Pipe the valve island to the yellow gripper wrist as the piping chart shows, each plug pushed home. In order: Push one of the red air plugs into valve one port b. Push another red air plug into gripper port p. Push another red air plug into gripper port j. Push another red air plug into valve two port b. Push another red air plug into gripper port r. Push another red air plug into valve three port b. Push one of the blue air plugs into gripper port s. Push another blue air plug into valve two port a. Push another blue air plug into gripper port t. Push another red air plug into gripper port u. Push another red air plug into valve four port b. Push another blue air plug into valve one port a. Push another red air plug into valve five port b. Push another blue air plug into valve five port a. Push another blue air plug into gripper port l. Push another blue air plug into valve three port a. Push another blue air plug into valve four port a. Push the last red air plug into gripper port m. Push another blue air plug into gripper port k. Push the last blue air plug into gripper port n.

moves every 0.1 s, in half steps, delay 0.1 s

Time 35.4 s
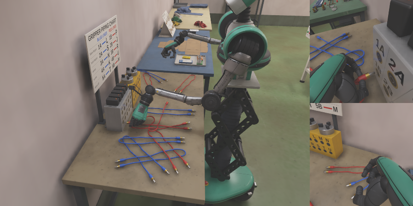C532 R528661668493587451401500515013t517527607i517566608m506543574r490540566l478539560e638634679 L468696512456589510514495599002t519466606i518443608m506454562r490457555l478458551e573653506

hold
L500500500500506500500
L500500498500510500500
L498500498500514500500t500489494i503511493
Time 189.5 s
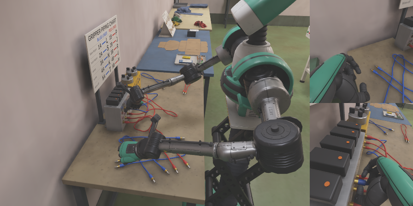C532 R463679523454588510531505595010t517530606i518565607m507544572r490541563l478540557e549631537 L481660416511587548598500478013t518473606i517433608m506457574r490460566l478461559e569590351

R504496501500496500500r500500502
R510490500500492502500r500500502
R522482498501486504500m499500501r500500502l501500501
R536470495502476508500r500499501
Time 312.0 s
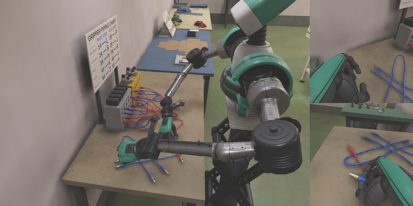C532 R529705484544587477453500412000t518539604i518561607m506545563r490541557l478541552e562623575 L480660416511587548598500478013t518473606i517433608m506457574r490460566l478461559e568590350

R478486513
R469482517
R461478520r499501499
R463468520
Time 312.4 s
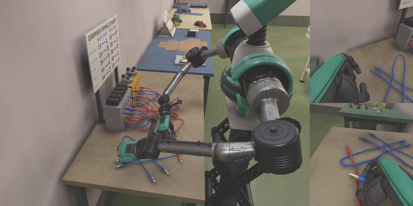C532 R524703487544587477453501412000t518539604i518561607m506545562r490542557l478542551e561621575 L480660416511587548597500478013t518473606i517433608m506457574r490460566l478461559e568590350

R471450516
R481438516500504500500e498464521
R486432521500512500500e509456533
R490440533500524500500
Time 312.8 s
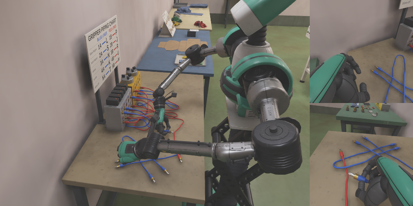C532 R518692491544587476451501413000t518539604i518561607m506545562r490542556l478542551e561614580 L480660416511587548598500478013t518473606i517433608m506457574r490460566l478461559e568590350

R491456547500536500500
R491470559500546500500
R491474565500550498500
R489474566500552498500
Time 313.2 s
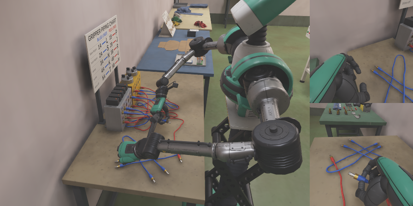C532 R516683501535587465428501430000t518539604i518561607m506545562r490542556l478542551e572607591 L480660416511587548597500478013t518473606i517433608m506457574r490460566l478461559e568590350

R489476566500552500500e550456537
R490476563500552500500
R490476563500552498500
R490476563500552498500
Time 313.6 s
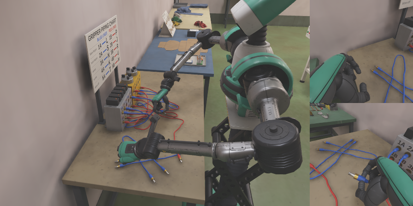C532 R513678514519587454407501462000t518539604i518561607m506545562r490542556l478542551e583598598 L480660416511587548597500478013t518473606i517433608m506457574r490460566l478461559e568590350

R490476563500552498500
R490476563500554498500
R491478565500554498500
R491478565500554500500
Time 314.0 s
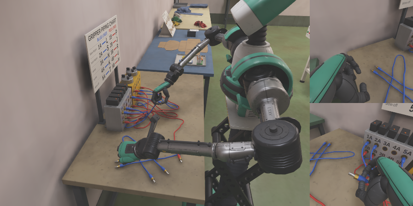C532 R510672527502587450400502500000t518539604i518561607m506545562r490542556l478542551e595598601 L480660416511587548597500478013t518473606i517433608m506457574r490460566l478461559e568590350

R490478563500554500500
R490480563500554500500
R490486563500552500500
R490492561500552498500
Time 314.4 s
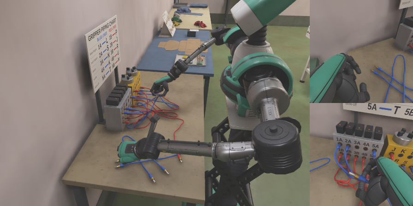C532 R506668542481587454409502542000t518539604i518561607m506545562r490542556l478542551e603597602 L480660416511587548597500478013t518473606i517433608m506457574r490460566l478461559e568590350

R490498561500554498500
R490500561500554500500
R490500561500552500500
R490500561500552498500
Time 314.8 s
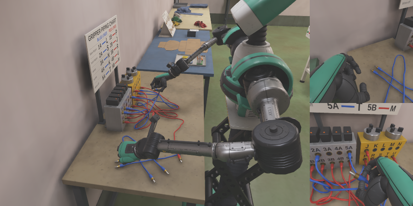C532 R504668554467586462429503570000t518539604i518561607m506545562r490542556l478542551e603598602 L480660416511587548597500478013t518473606i517433608m506457574r490460566l478461559e568590350

R490500561500552498500
R489498559500552500500e473506495
R489500559500552500500e471506496
R490500561500552498500e468508494
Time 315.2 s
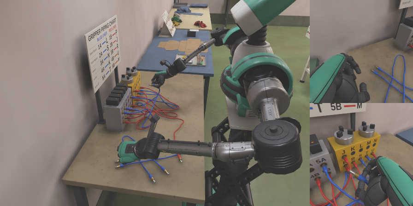C532 R500668569454586479465504594000t519540603i518561608m506545562r490542556l478542551e598599602 L480660416511587548598500478013t518473606i517433608m506457574r490460566l478461559e568590350

R489500559500552498500e466510493
R488498560500552500500t501516491i504480487r500501500e464510491
R488500560500552500500e461510489
R480504555500546498500
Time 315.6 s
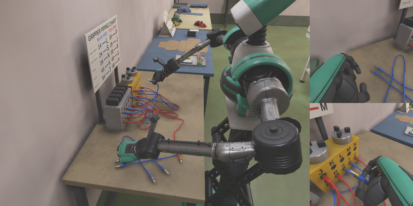C532 R498668583450586497503505600000t519540603i519561608m506545562r490543556l478542551e591601600 L480660416511587548598500478013t518473606i517433608m506457574r490460566l478461559e568590350

R468508545500536498500
R456516535500524500500
R450528524500512500500
R452534516
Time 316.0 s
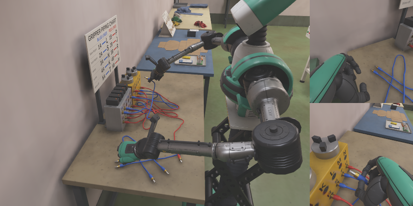C532 R490671591451587507522505597000t519540603i519561608m506545562r490543556l478542551e581605596 L480660416511587548598500478013t518473606i517433608m506457574r490460566l478461559e568590350

R463538509
R476536505
R488528502
R494516501
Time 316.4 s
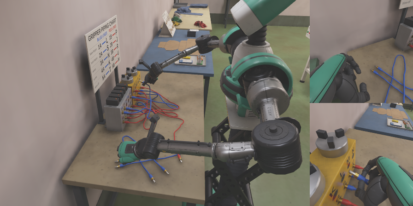C532 R483679592451587507523505597000t519540603i519561608m506545562r490543556l478542551e576609592 L480660416511587548597500478013t518473606i517433608m506457574r490460566l478461559e568590350

R498508502
Rt501516492i504480486
hold
hold
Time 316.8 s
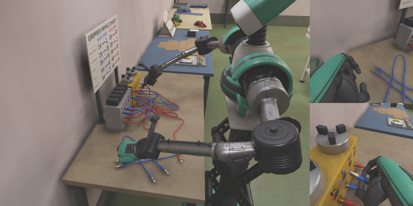C532 R483680592451587507523505597000t519540603i518561608m506545562r490543556l478542551e575609592 L480660416511587548598500478013t518473606i517433608m506457574r490460566l478461559e568590350

hold
hold
hold
hold
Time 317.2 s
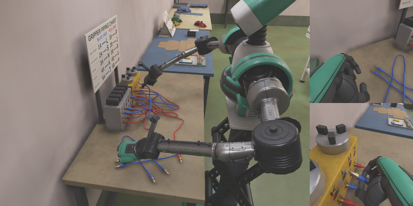C532 R483680592451587507523505597000t519539604i518561608m506545562r490543556l478542551e575609592 L480660416511587548597500478013t518473606i517433608m506457574r490460566l478461559e568590350

hold
hold
hold
R500500500500498498500
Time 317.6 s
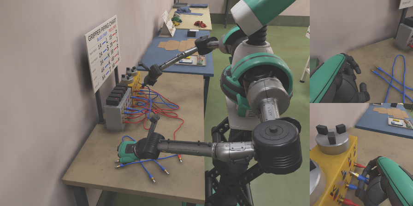C532 R483680592451587507523505597000t519539604i518561608m506545562r490543556l478542551e575609592 L480660416511587548597500478013t518473606i517433608m506457574r490460566l478461559e568590350

R500500498499494494500
R498500498498490490500e494488501
R498500498497486484500
R497500496496482482500t500515492i505480485
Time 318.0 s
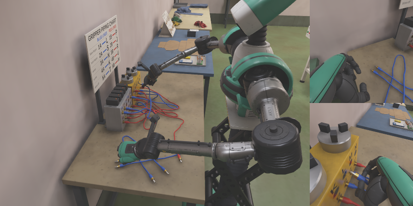C532 R483681592455589504518505598000t519539604i518561608m506545562r490543556l478542551e574607592 L480660416511587548597500478013t518473606i517433608m506457574r490460566l478461559e568590350

R497502496497482484500
R498500498500486488500
R500500498500492492500
R500500500499496494500
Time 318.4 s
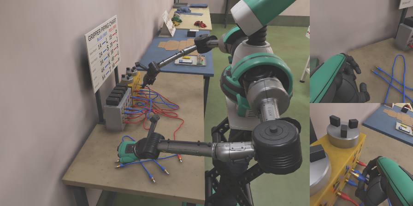C532 R483681591465594498507505600000t519539604i518561608m506545562r490543556l478542551e574607592 L480660416511587548597500478013t518473606i517433608m506457574r490460566l478461559e568590350

R500500500500498498500
hold
hold
R500500502
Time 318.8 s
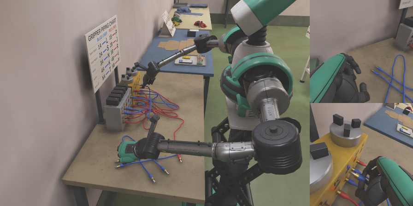C532 R483681591466594498507505600000t519539604i518561607m506545562r490543556l478542551e574607592 L480660416511587548598500478013t518473606i517433608m506457574r490460566l478461559e568590350

hold
hold
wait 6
R496502501500500498500
R491502504500498498500t500515493i505480484
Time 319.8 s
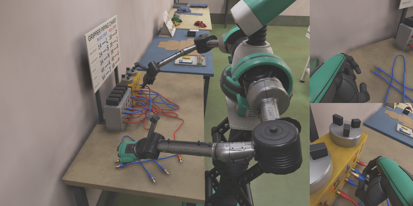C532 R482681591467594498507505600000t519539604i518561607m506545562r490543556l478542551e573607592 L480660416511587548597500478013t518473606i517433608m506457574r490460566l478461559e568590350

R487500505500500502500
R485498505501504506500
R488498502500506512500
R488496500502508518500
